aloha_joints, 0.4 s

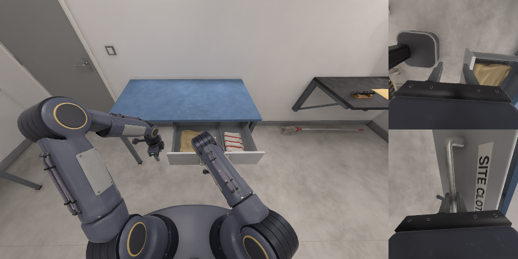R joints -27 97 -34 108 9 -58 -65, 493 -156 77, 75 0 -66, 66 0 75, 14. L joints 2 36 4 108 -35 42 119, 443 202 297, 0 0 -100, 100 0 0, 50. Torso joints 592. Base. Camera 52 0 960, 66 -1 -75, -1 -100 0
[0.038, 0.627, 0.071, 1.888, -0.604, 0.727, 2.070, 0.45, -0.467, 1.685, -0.594, 1.882, 0.160, -1.016, -1.138, 0.13, 0.592, 0.000, 0.000, 0.000]

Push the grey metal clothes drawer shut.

[0.038, 0.627, 0.071, 1.888, -0.604, 0.727, 2.070, 0.45, -0.445, 1.671, -0.624, 1.765, 0.140, -0.918, -1.145, 0.09, 0.592, 0.000, 0.000, 0.000]
